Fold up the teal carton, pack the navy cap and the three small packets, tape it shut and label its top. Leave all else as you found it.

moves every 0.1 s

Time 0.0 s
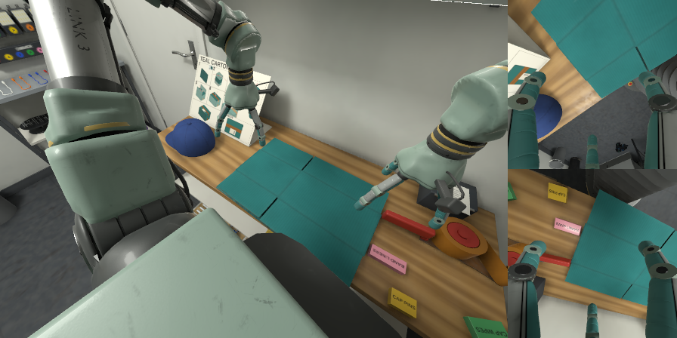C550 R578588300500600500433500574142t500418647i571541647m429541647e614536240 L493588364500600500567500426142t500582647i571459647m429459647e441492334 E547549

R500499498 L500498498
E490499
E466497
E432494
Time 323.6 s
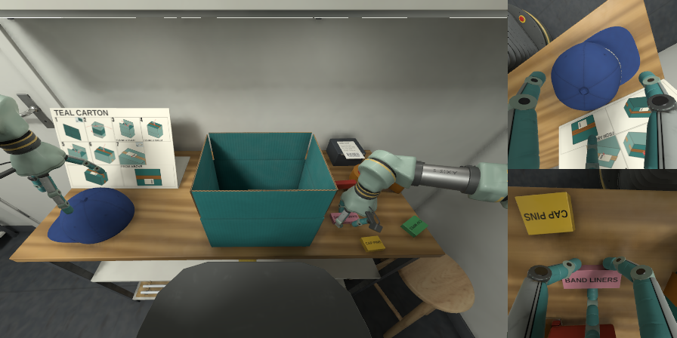C545 R578638325500600500413500548043t500472647i525513647m471517647e629557282 L369603333500600500400500501142t500582647i571459647m429459647e360541263 E500545

Rt500505497i491498496m514492494
Rt500506498m513493495
Ri492499498m512493496
Rm511493496
Ri491500497
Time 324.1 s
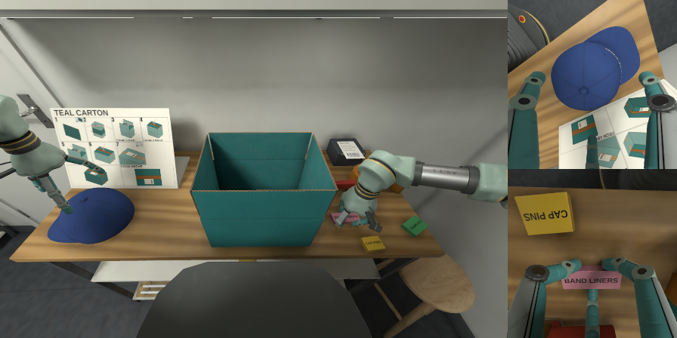C545 R578639325500600499413500548041t500473645i523512646m472516646e629557282 L369603333500600500400500501142t500582647i571459647m429459647e360541263 E500545

hold
hold
Ri492501498
hold
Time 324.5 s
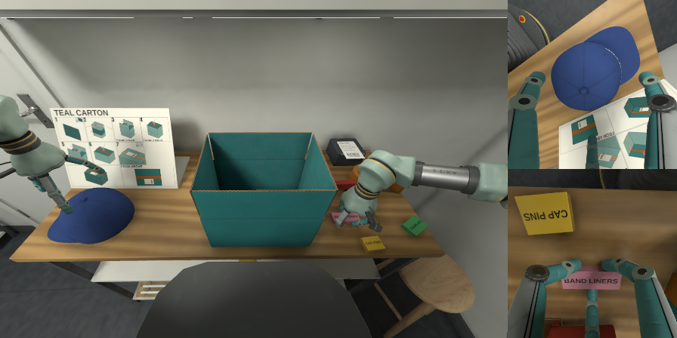C546 R578638325500600500413500548041t500473645i523512645m472516646e629557281 L369603333500600500400500501142t500582647i571459647m429459647e360541263 E500545

R501499500i493497497m512494496
hold
hold
Ri494501499m512492496
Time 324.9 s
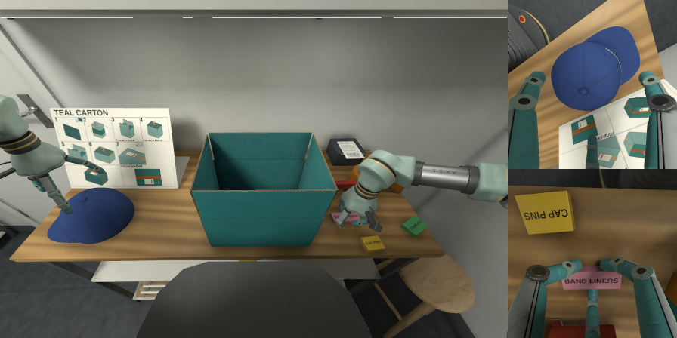C546 R578639325500600500413500548039t500474645i522510644m472517646e629557282 L369603333500600500400500501142t500582647i571459647m429459647e360541263 E500545

R501499499m511492496
hold
hold
Ri493501499e498493504
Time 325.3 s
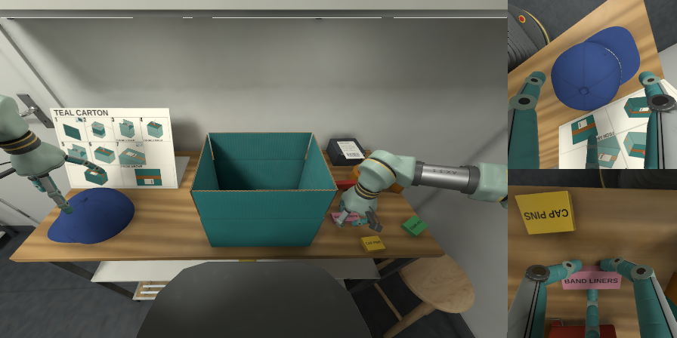C546 R578639325500600500413500548039t500473645i522510645m472516646e629557281 L369603333500600500400500501142t500582647i571459647m429459647e360541263 E500545

Re496486506 Le502496504
Re494478509 Le502495503
Re493474509
Ri493502498m511492496e489472512
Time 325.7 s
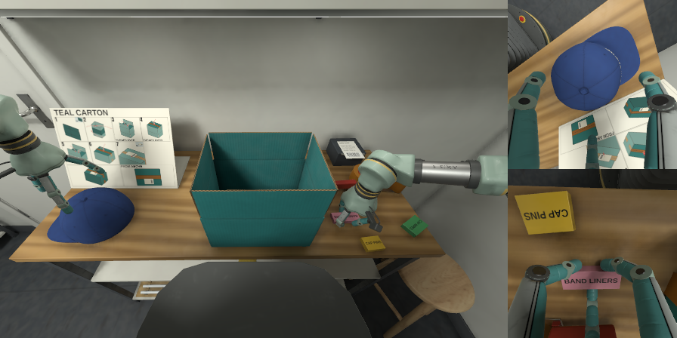C546 R578638325500600500412500548039t500473645i522510645m472516646e628551283 L369603333500600500400500501142t500582647i571459647m429459647e360540263 E500545

Re488471512
Re487470512
Ri494499497m512494496e486470512
Re482470514
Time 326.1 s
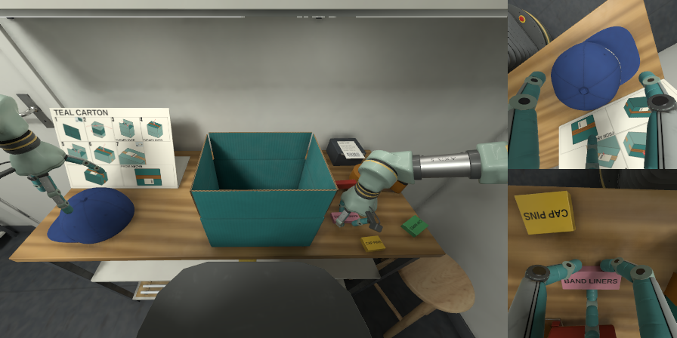C546 R578638325500600500412500548039t500474645i521510644m471516646e625542287 L369603333500600500400500501142t500582647i571459647m429459647e361540263 E500545

Re481470514
Ri494499498e483476512
hold
Ri494500498
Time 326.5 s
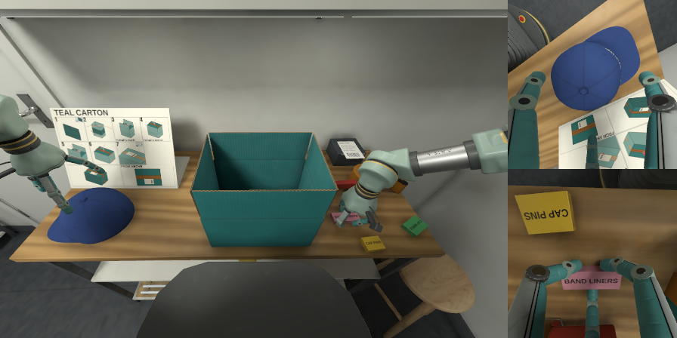C546 R578638325500600500412500548039t500474645i522509644m472516646e620534290 L369603333500600500400500501142t500582647i571459647m429459647e361540263 E500545

Rm511493496
hold
hold
R501491499e503500497
R501481499e508499491
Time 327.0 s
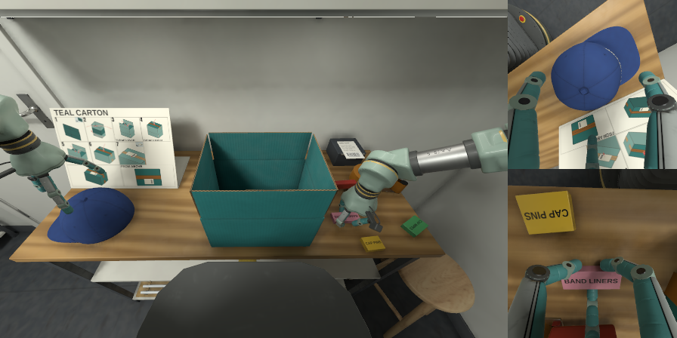C546 R578638325500600500413500548039t500474645i522509644m472516646e620534290 L369603333500600500400500501142t500582647i571459647m429459647e360540263 E500545

R501463499e515498482
R500448498501499500500i493501498e518496477
R500433499501497500500m511492496e521497473
R501423499500492500500e518496475
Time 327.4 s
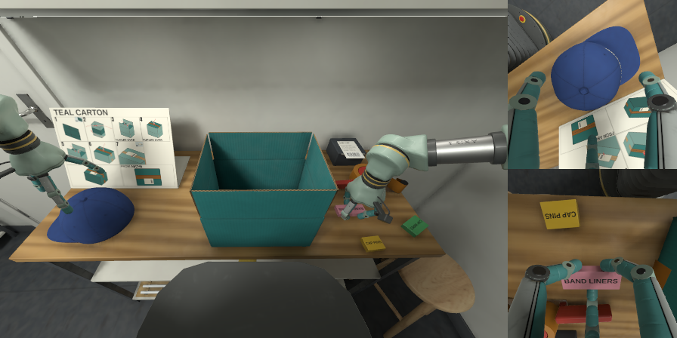C546 R578624325500600500412500548038t500474645i521509644m471516646e625532283 L369603333500600500400500501142t500582647i571459647m429459647e360540262 E500545

R501418499500485500500i494501499e512488478
R501417498500478500500i495502499m512493496e504479483
R495418499500472500500e496468489
R488422500499469500500e488462495
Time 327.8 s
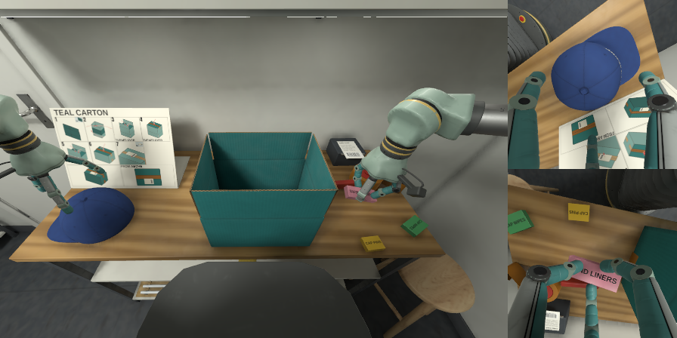C545 R578599325500600501404500529033t500477644i520511644m476511645e628527276 L369603333500600500400500501142t500582647i571459647m429459647e360540263 E500545

R476429502499467500500t500503500i493497498m510497498e479460505
R466438503499468500500e472461512
R470457503500476500500t500502500 L500498499
R480475501
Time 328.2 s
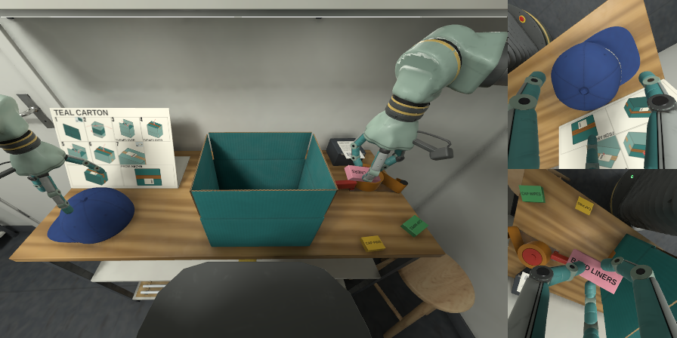C545 R570579326500600500400500496029t500480644i522510645m478509645e621515278 L369603333500600500400500501142t500582647i571459647m429459647e361540263 E500545

hold
R499496499
hold
hold
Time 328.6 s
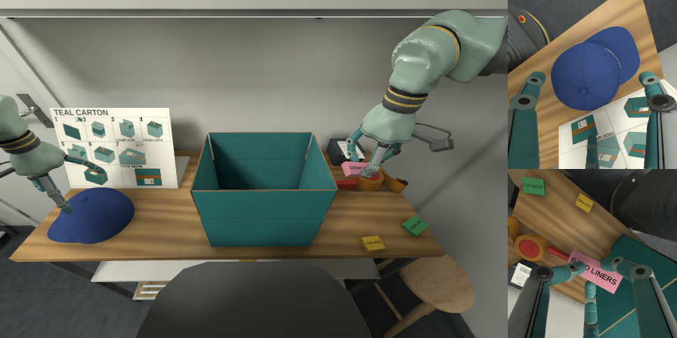C545 R568577326500600500400500491029t500480644i522510645m478509645e620514279 L369603333500600500400500501142t500582647i571459647m429459647e361540263 E500545

hold
hold
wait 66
R500494499
R498488499
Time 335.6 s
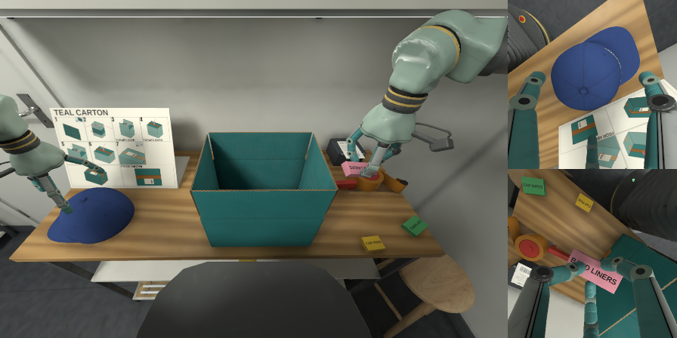C545 R568577326500600500400500491029t500480644i522510645m478509645e620514279 L369603333500600500400500501142t500582647i571459647m429459647e361540263 E500545

R493477500500499500500
R487469501500497500500
R477464502500492500500
R466464504500487500500
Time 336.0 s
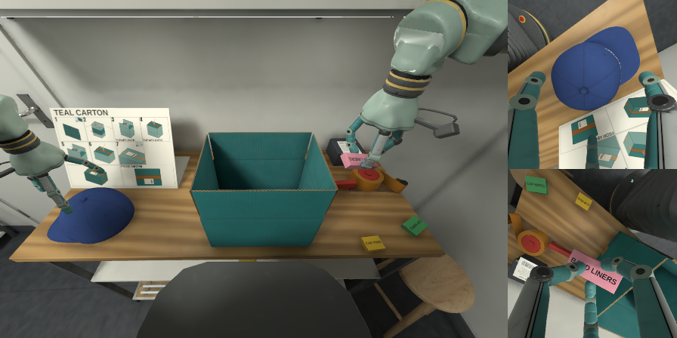C545 R564569327500600500401500489029t500480644i522510645m478509645e616509279 L369603333500600500400500501142t500582647i571459647m429459647e360540263 E500545

R457465505500482500500
R451468506500480500500
R448474505500478500500
R447482504500476500500
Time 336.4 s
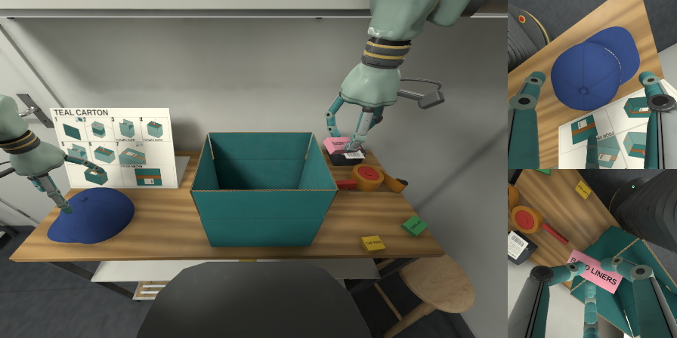C546 R550559329500600500405500469029t500480644i522510645m478509645e605502285 L369603333500600500400500501142t500582647i571459647m429459647e361540263 E500545

R447492502500475501500
R448501502500474501500
R448510500500473501500
R448518500500472501500
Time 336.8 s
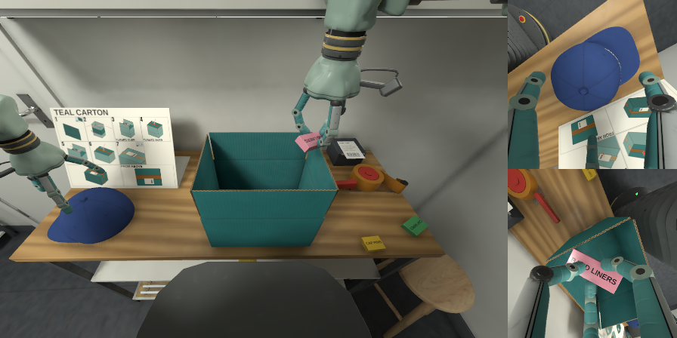C546 R535557331500600500415500447029t500480644i522510645m478509645e593500292 L369603333500600500400500501142t500582647i571459647m429459647e361540263 E500545

R447523499500471500500
R447525499500470500500
R447526498500470501500e455511524
R448527498500471501500
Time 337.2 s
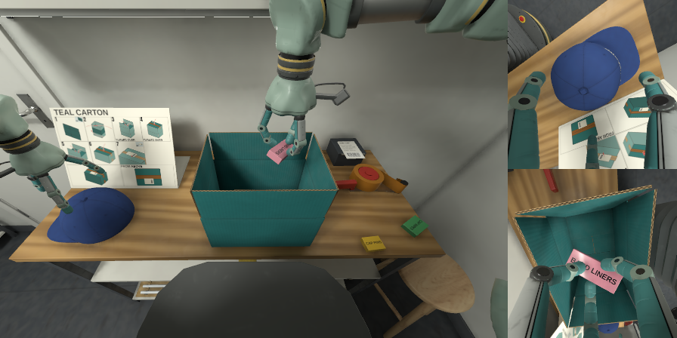C546 R519564331501600500436500423029t500480644i522510645m478509645e580502301 L369603333500600500400500501142t500582647i571459647m429459647e361540262 E500545

R452529498501473501500
R456532498501475501500
R462537499501478501500
R468541499500480501500
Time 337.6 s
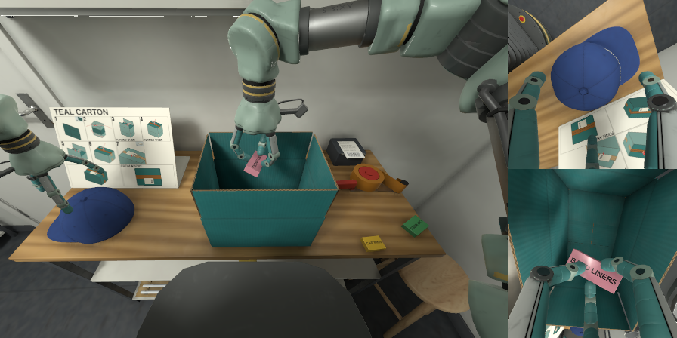C546 R502575331500600500464500407029t500480644i522510645m478509645e568507307 L369603333500600500400500501142t500582647i571459647m429459647e361540262 E500545

R475546499500484501500
R482551499500487500500
R488556499500490500500
R493559499500492500500
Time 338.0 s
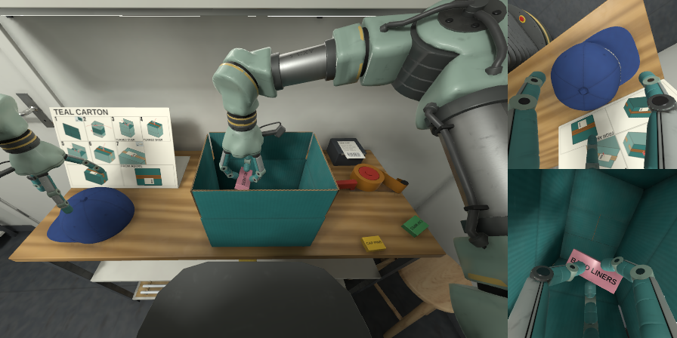C546 R495589331500600500478500403029t500480644i522510645m478509645e561516313 L369603333500600500400500501142t500582647i571459647m429459647e361540262 E500545

R496560500500494501500
R497561500501494501500
R497559499501495501500
R498556498500495500500
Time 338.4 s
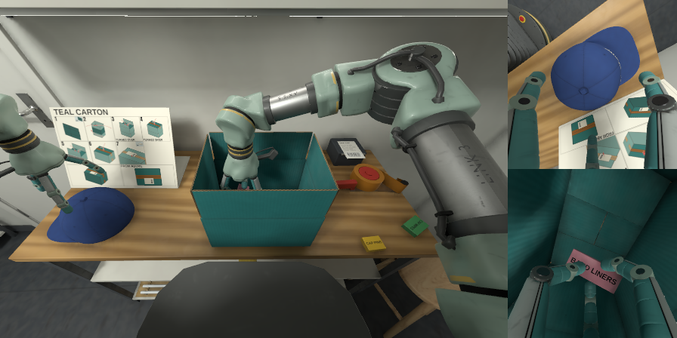C546 R493608332500600500485500401029t500480644i522510645m478509645e559528317 L369603333500600500400500501142t500582647i571459647m429459647e361540262 E500545

R499549498500496500500
R499542499
R500534499
R500528499
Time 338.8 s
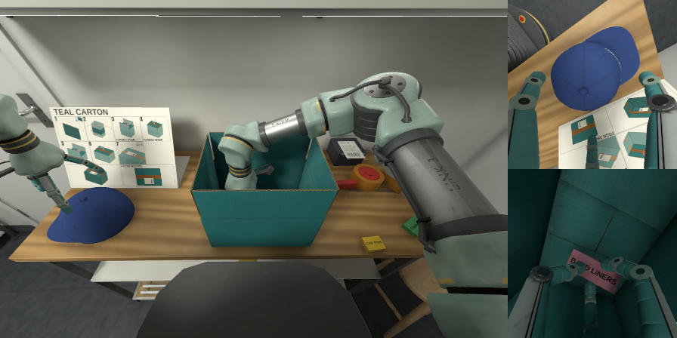C546 R492625332500600499489499401029t500480644i522510645m478509645e556538320 L369603333500600500400500501142t500582647i571459647m429459647e361540262 E500545

R501520499
R501513499
R501507499
hold
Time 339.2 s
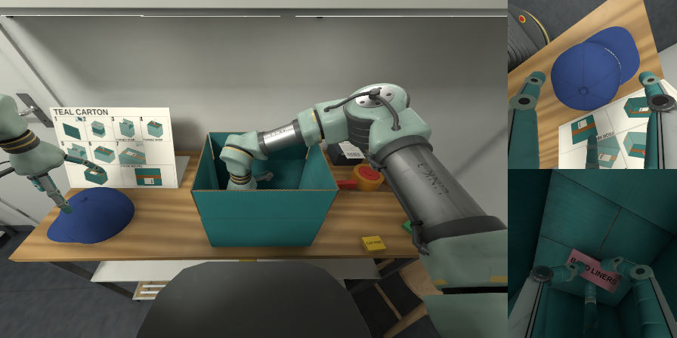C546 R492631332500600500489500401029t500480644i522510645m478509645e556542320 L369603333500600500400500501142t500582647i571459647m429459647e361540262 E500545

hold
R501499499
hold
hold
R501501499
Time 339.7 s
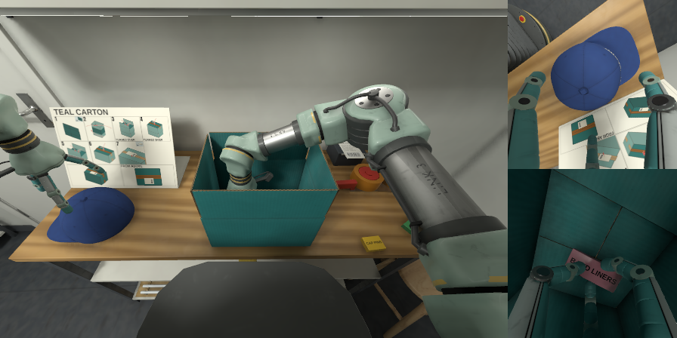C546 R492631332500600500489500401029t500480644i522510645m478509645e556543320 L369603333500600500400500501142t500582647i571459647m429459647e361540262 E500545

R501503499
R501504499t500498501i494499498m504501499
Rt500493502i500502500m499504500
Rt500487503i506506501m494507501
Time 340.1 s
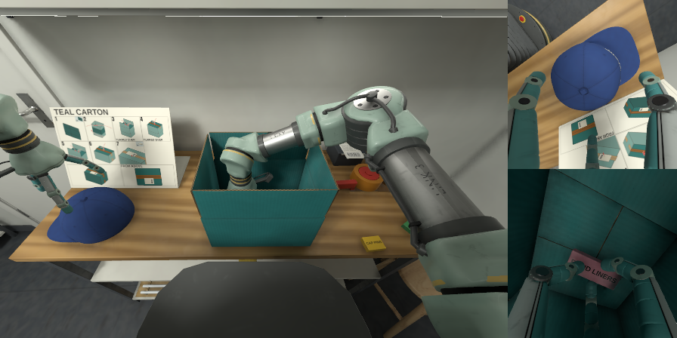C546 R492632332500600500489500401033t500476645i521511645m478512645e555543321 L369603333500600500400500501142t500582647i571459647m429459647e361540262 E500545

R501501499t500488502i508507501m494506501
Rt500494501i506504501
Rt500497501
hold
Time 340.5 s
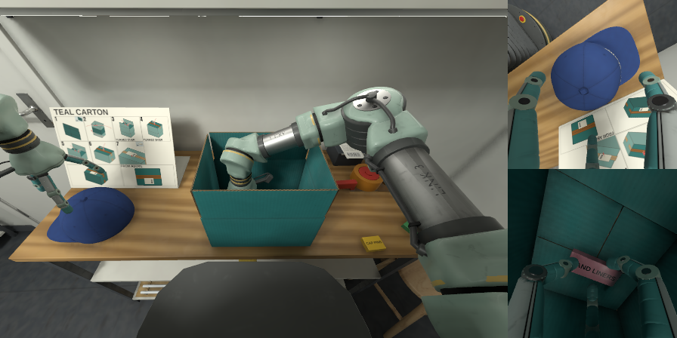C546 R492632332500600500489500401049t500468646i528516646m472516646e555544321 L369603333500600500400500501142t500582647i571459647m429459647e361540262 E500545

R501496499
R502481499t500498500
R502461499
R504439499t500500499
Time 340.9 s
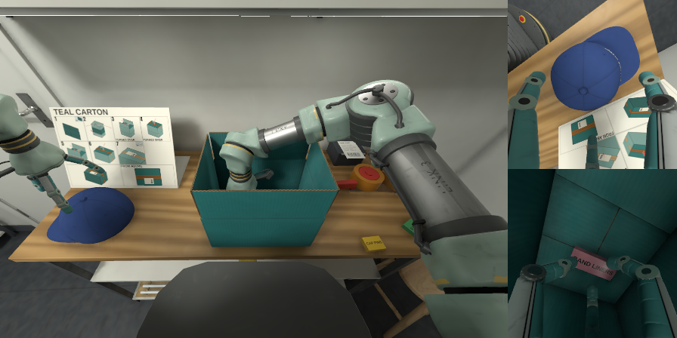C546 R493626332500600500489500401050t500466647i528516646m472516646e556541320 L369603333500600500400500501142t500582647i571459647m429459647e361540262 E500545

R506425498t500501500
R508418497
R511417497
R518421497
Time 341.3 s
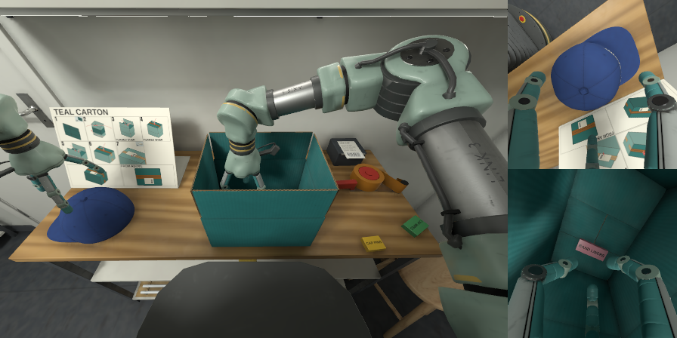C546 R494605332500600500489500401049t500467647i528516646m472516646e560525316 L369603333500600500400500501142t500582647i571459647m429459647e361540262 E500545

R527426497
R540435498
R552442498
R563450498
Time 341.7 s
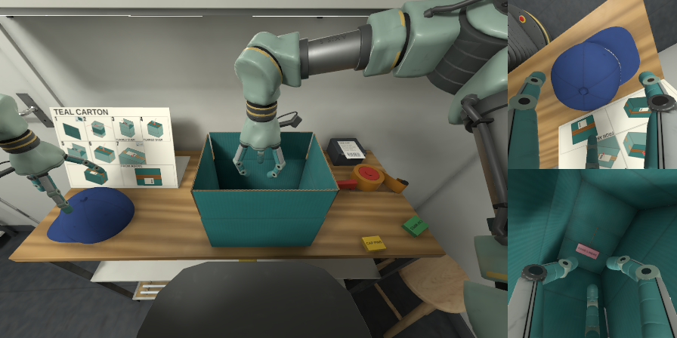C546 R507581331500600500489500401049t500467647i528516646m472516646e571512309 L369603333500600500400500501142t500582647i571459647m429459647e361540262 E500545

R571455498t500499500i501501500m499501500
R575459498500501500500
R577461498500503500500t500497500i503502500m498501500
R578467497500505500500t500498500i502501500e554487462
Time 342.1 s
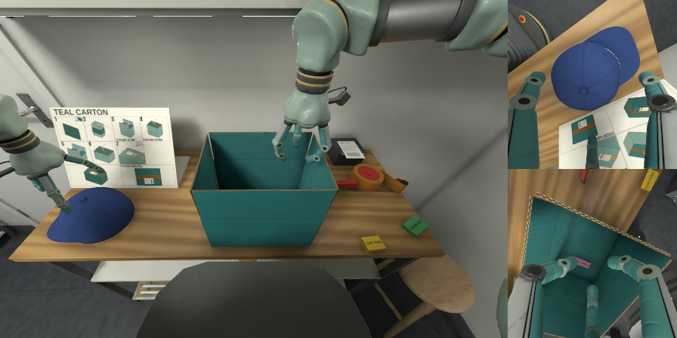C546 R530569331499600500487500401053t500465647i530518647m470517646e590505298 L369603333500600500400500501142t500582647i571459647m429459647e361540262 E500545

R579475496500506499500t500497500i503502500m497501500
R581489494500507499500i502501500
R582502492500508499500t500497500i503502500m497502500
R584512491499508500500i502501500
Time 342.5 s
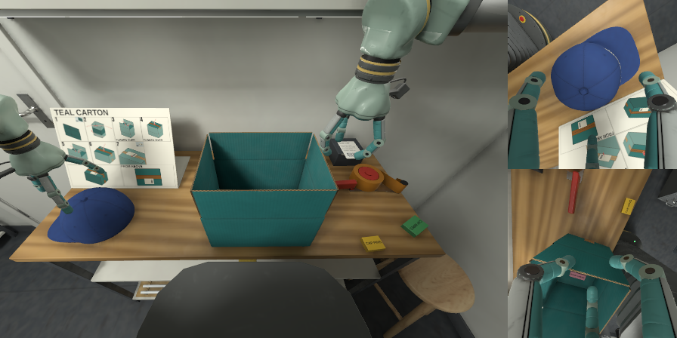C545 R555566329500600500480500402060t500462647i533519647m467519646e608505286 L369603333500600500400500501142t500582647i571459647m429459647e361540263 E500545

R584516490500508500500t500497500i503502500m497502500
R584518490500508500500i502501500
R583518490500508499500t500496500i503502500m497502500
R583519489500507499500e541533462
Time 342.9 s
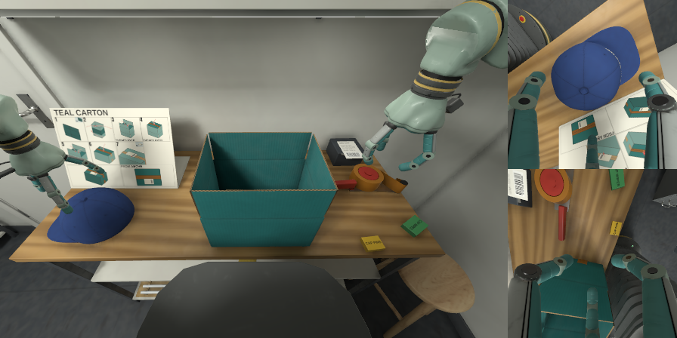C545 R581571326499600500471500404067t500458647i536521647m464521646e624513273 L369603333500600500400500501142t500582647i571459647m429459647e360540263 E500545

R583519490500507499500t500497500i503502500m497502500e537537464
R584519489500508500500t500498500e534542466
R584519490500508500500t500497500i503502500m497502500e529541468
R583520489500508499500e525540469
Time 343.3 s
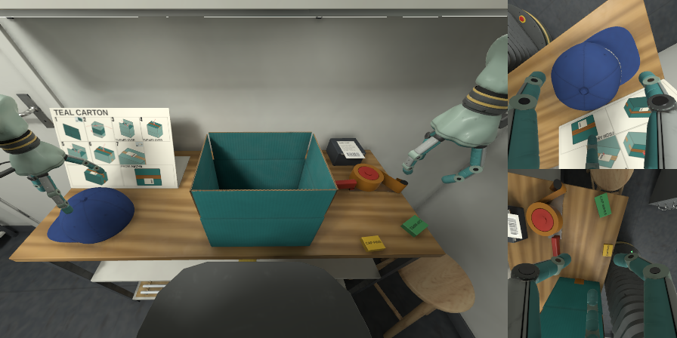C545 R607577323499600500464500407073t500455647i538523647m462523646e635526261 L369603333500600500400500501142t500582647i571459647m429459647e360540263 E500545

R580522490500508499500t500496500i503502500m497502500
R571528490500508499500
R561536492499508499500t500497500i503501500m497502500e511531485
R545548493499508499500t500498500
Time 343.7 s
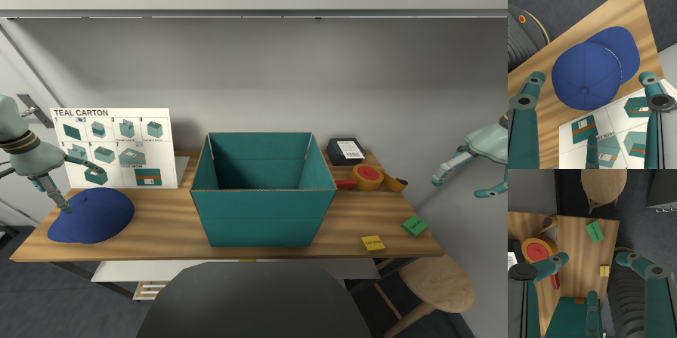C545 R626585321499600500457500410079t500452647i541524647m459524646e641536252 L369603333500600500400500501142t500582647i571459647m429459647e360540263 E500545

R531560495500508499500t500497500i503502500m497501500
R518568497500508499500
R509571498501507500500t500498500i502501500m498501500
R503560498501506500500m498501500
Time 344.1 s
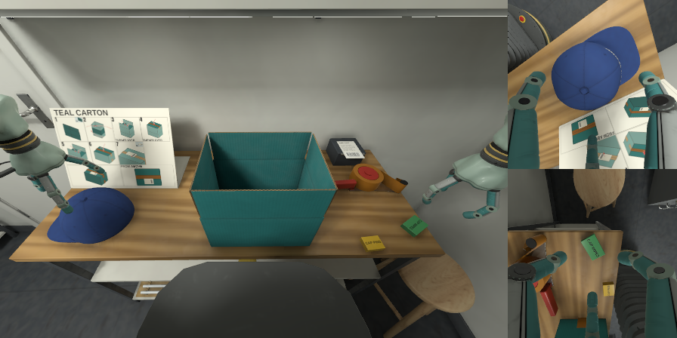C545 R635608320500600499449499414085t500449647i544525647m456525646e642545250 L369603333500600500400500501142t500582647i571459647m429459647e360540263 E500545

R500545498501504500500
R499526498
hold
hold
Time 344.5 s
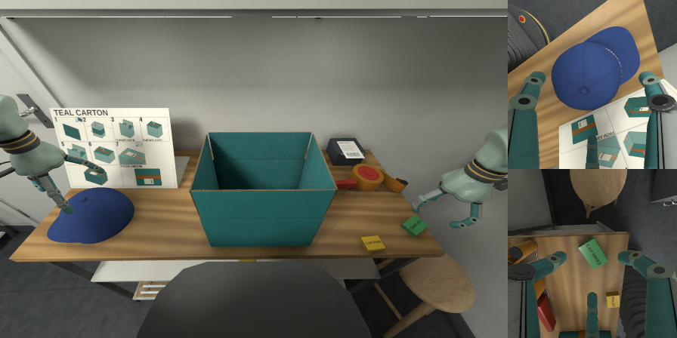C545 R635617320500600500446500416086t500449647i544525647m455526646e643549250 L369603333500600500400500501142t500582647i571459647m429459647e360540263 E500545

hold
R500500499
hold
hold
R499505500
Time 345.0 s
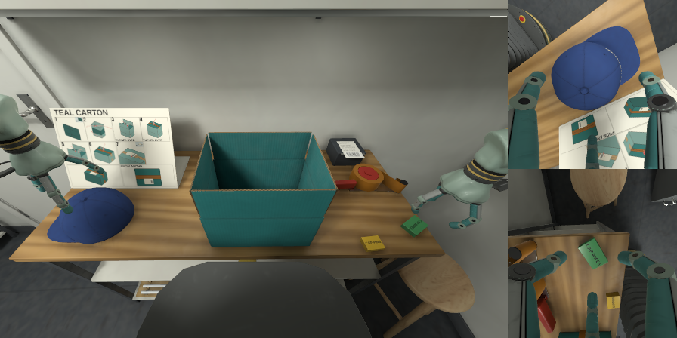C545 R635618320500600500446500416086t500449647i544525647m455526646e643549250 L369603333500600500400500501142t500582647i571459647m429459647e360540263 E500545

R498513500500501500500
R496527501
R494538502
R494544502e495505517
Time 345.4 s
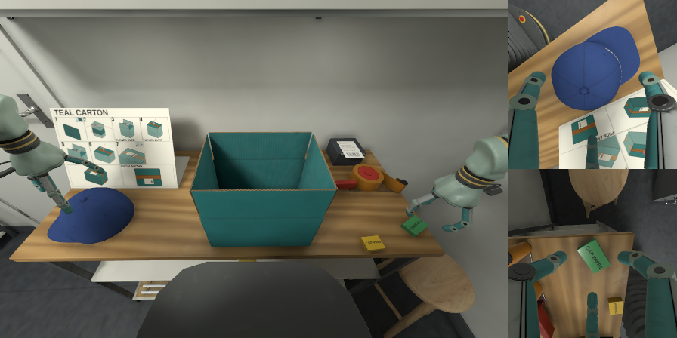C545 R634624320500600500446500416086t500449647i544525647m455526646e642550252 L369603333500600500400500501142t500582647i571459647m429459647e360540263 E500545

R495543502
R497534501
R498524500
R499513499
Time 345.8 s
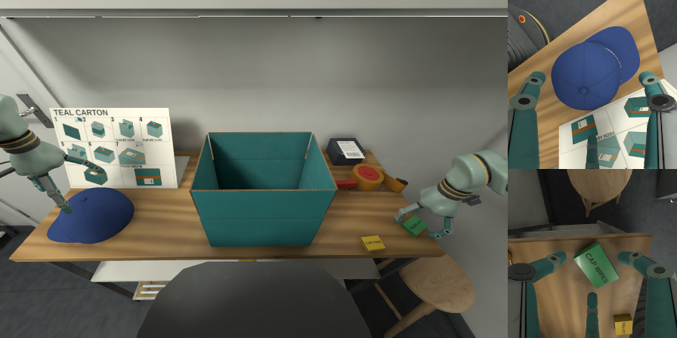C545 R632636321500600500446500416086t500449647i544525647m455526646e641552256 L369603333500600500400500501142t500582647i571459647m429459647e360540263 E500545

hold
hold
Rt500504500i496498500m504498500
R500499499t500512500i490494500m511494500
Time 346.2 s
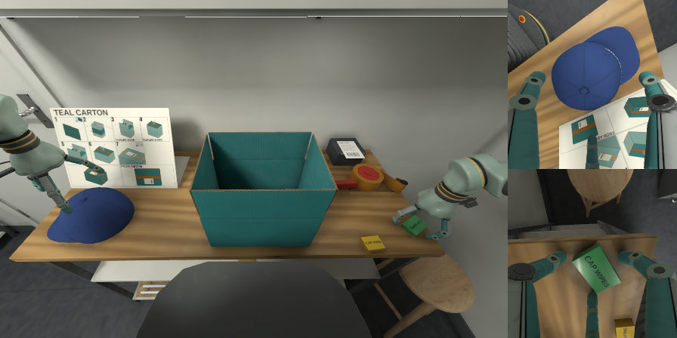C545 R632638321500600500446500416085t500450647i543525647m456525646e641552256 L369603333500600500400500501142t500582647i571459647m429459647e360540263 E500545

Rt500512500i490494500
Rt500512500i490494500m510494500
Rt500512500i490494500m510494500
Rt500500499i501500500m510494500
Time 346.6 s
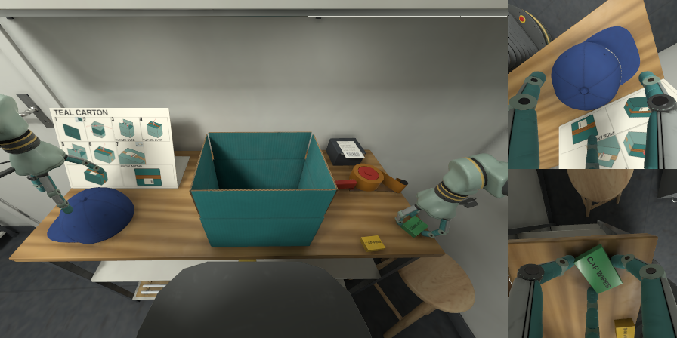C545 R632638321500600500446500416059t500463647i533520647m468518647e641552256 L369603333500600500400500501142t500582647i571459647m429459647e360540263 E500545

Rt500502498i495496498m502500499
Rt500506498i490492497m503500499
Rt500509498i485491496m505499498
Ri487491496m507499498
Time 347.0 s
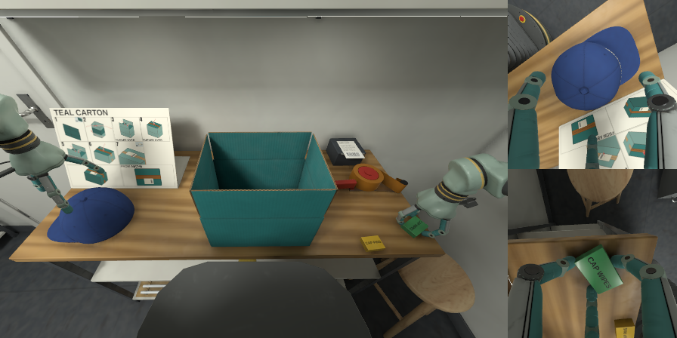C545 R632638321500600500446500416056t500465646i533520647m470516646e641552256 L369603333500600500400500501142t500582647i571459647m429459647e360540263 E500545

hold
Ri488493497m507498498
hold
hold
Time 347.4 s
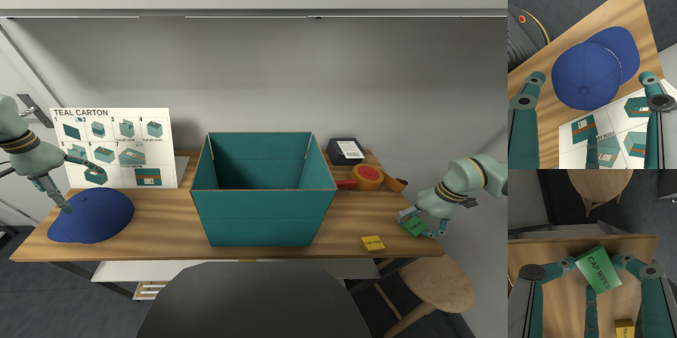C545 R632638321500600500446500416054t500466646i533520647m471515646e641552256 L369603333500600500400500501142t500582647i571459647m429459647e360540263 E500545

hold
Re498495505
Re497491507
Ri488492496m508500498e496487510
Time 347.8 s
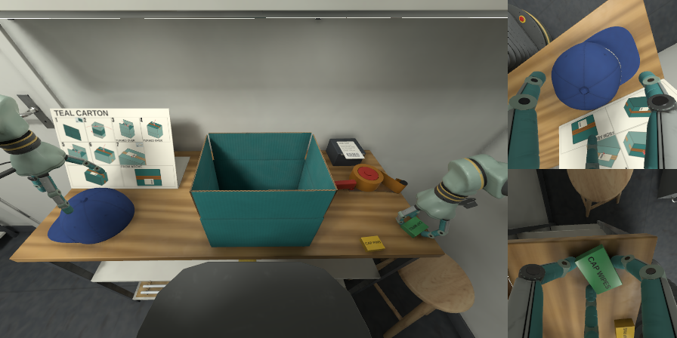C545 R632639321500600500446500416054t500466646i533520647m471514645e641551257 L369603333500600500400500501142t500582647i571459647m429459647e360540263 E500545

Re496487510
Re496486509
hold
hold
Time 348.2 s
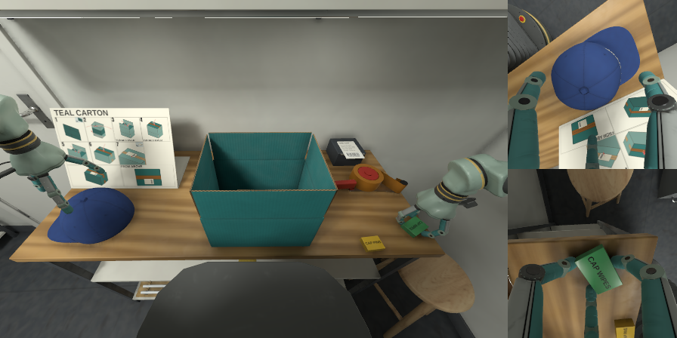C545 R632639321500600500446500416054t500466646i533520646m471514645e640547258 L369603333500600500400500501142t500582647i571459647m429459647e360540263 E500545

Ri489492497m508501499
hold
hold
R500490499500500499500
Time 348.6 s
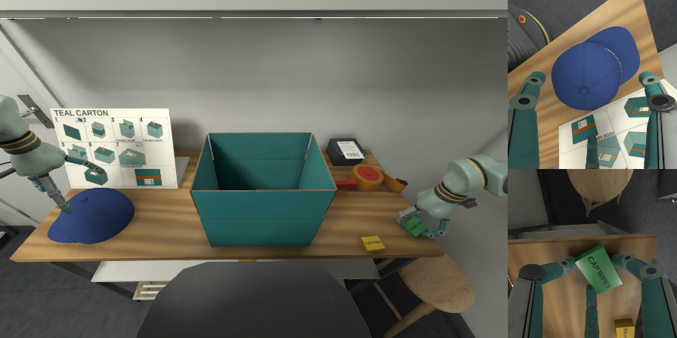C545 R632639321500600500446500416054t500466646i534520646m472515646e640547259 L369603333500600500400500501142t500582647i571459647m429459647e360540263 E500545

R500480499
R500462499e504500488
R499446499e505500484
R499431499500499500500e505501484
